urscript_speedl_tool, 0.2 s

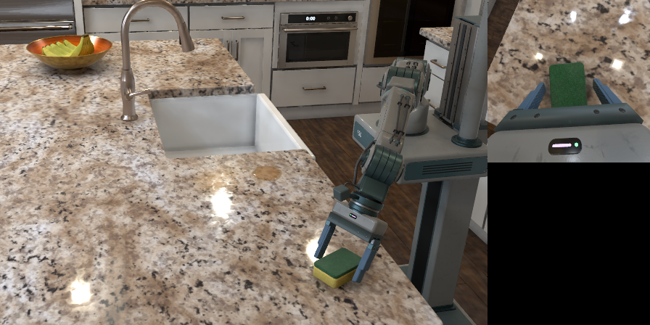R 217 733 1061, -36 88 -31, -65 0 76, 95. Camera 1012, 1 43 90, 100 -3 0

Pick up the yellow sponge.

speedl(in_tool([0.000, 0.000, 0.000, 0.00, 0.00, 0.00]), a=5)
rq_move(35)
